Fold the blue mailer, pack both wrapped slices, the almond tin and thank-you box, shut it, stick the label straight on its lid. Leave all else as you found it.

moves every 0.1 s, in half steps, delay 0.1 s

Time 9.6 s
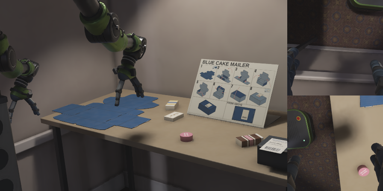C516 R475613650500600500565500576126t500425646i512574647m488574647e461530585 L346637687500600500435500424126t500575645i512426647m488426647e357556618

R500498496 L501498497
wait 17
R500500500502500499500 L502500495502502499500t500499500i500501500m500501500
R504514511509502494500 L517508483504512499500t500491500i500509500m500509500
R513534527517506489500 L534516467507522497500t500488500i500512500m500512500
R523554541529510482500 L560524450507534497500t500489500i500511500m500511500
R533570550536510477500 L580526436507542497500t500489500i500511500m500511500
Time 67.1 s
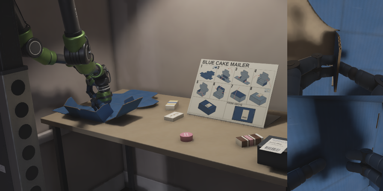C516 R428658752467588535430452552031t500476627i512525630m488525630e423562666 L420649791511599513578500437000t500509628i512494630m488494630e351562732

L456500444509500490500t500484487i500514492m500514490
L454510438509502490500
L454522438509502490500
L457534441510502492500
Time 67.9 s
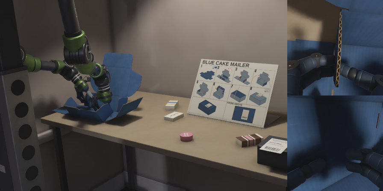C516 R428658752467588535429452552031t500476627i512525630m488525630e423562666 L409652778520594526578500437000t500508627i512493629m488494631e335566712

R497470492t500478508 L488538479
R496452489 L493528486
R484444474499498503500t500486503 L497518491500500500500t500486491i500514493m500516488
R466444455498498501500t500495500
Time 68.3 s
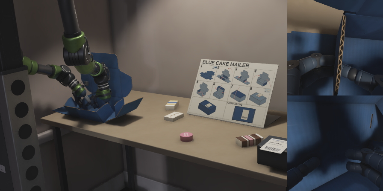C516 R428654752466587535430452552046t500461634i512525630m488525630e423563663 L407657776523593529578500437000t500507626i512493629m488493631e333566710

R444452429495498498500t500513496 Lt500485489m500515490
R435456409496500495500t500517495
R451430418505504490500t500514495
R473398437518510485500t500507497
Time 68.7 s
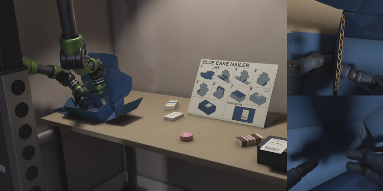C516 R421646743467588533429453553041t500466632i512525630m488525630e421565651 L407657776523593530578501437000t500507626i512493629m488493631e333566709

R474382448526510489500t500503499
R458392443524504496500
R431432423515494507500
R410476405505486515500
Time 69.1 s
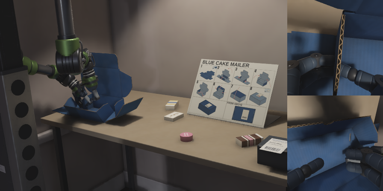C516 R416631733474586543428453551034t500473629i512525630m488525630e420565632 L407657776523593530578501437000t500507626i512493629m488493631e333566710

R402514389494482519500
R405542386489482517500
R422572403487486505500
R443596431490494491500
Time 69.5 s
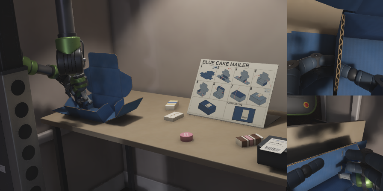C516 R401629717464584541428447545034t500474629i512525630m488525630e424563618 L407657775523593530578501437000t500507626i512493629m488493631e333566710

R473602484498504477500
R498594535507510468500
R514576567516514467500
R520560578518512468500
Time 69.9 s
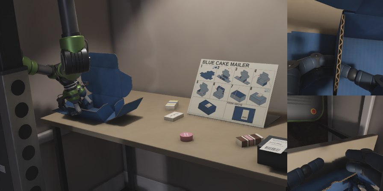C516 R395644711471587539424454546034t500474629i512525630m488525630e428563621 L407657775523593530578501437000t500507626i512493629m488493631e333566710

R518548568517510477500
R515540554511506483500
R510528533507504491500
hold
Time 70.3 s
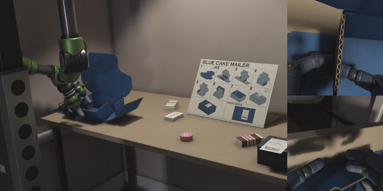C516 R398653723487587548421462547034t500474629i512525630m488525630e424565632 L407657775523593530578501437000t500507626i512493629m488493631e333566710

hold
hold
hold
hold
hold
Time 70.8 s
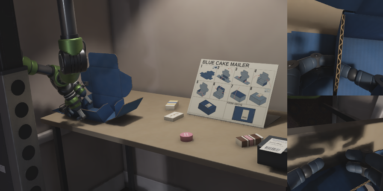C516 R399655725489586550420462547034t500474629i512525630m488525630e423565634 L407657775523593530578501437000t500507626i512493629m488493631e333566710

hold
R502500499
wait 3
R508492505
R516484515500498500500
R527474528
R533468537 L497516491
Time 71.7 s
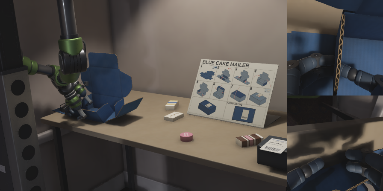C516 R400654726489586550420462547034t500474629i512525630m488525630e423565633 L407657775523593530578501437000t500507626i512493629m488493631e333566710

R534468541 L497516491501500497500
R531474540 L497516491508500493500
R527484533 L497516491520498486500
R520490525m500500501 L497516491533496479500
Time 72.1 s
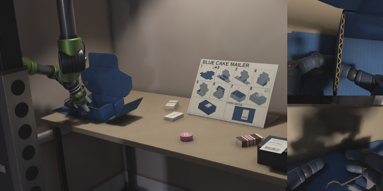C516 R405649731488586549420462547034t500474629i512525630m488525630e422565635 L407657775524592531578501437000t500507626i512493629m488493631e332566709

R512494515 L497514491540496477500
Rm500501501 L495514491544494475500
R503498503 L495514491539494477500
L495514491530496483500
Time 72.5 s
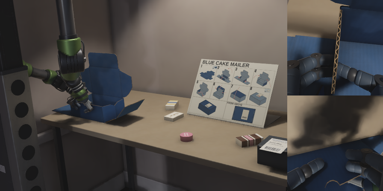C516 R407648734488586549420462547034t500474629i512525630m488524631e421565637 L407657776533580549580504440000t500506625i512493630m488492630e328565703

L493514492t500487492i500515490m500515492
R500500500m500501500
R492500490 L493514492502500499500
R485498478
